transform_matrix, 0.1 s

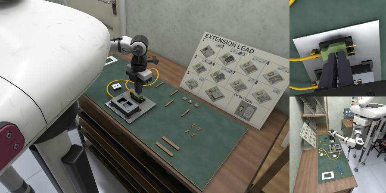R 629 -77 75, 0 2 -100, -38 -92 -2, 4. Base. Camera -12 -348 636, 71 26 -65, 37 -93 2
matrix: 0.925 -0.380 -0.001 0.629 -0.380 -0.925 0.017 -0.077 -0.007 -0.016 -1.000 0.075; gripper: 0.004
base: 0.000 0.000 0.000

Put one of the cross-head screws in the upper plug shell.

matrix: 0.925 -0.380 -0.001 0.629 -0.380 -0.925 0.017 -0.077 -0.008 -0.015 -1.000 0.069; gripper: 0.000
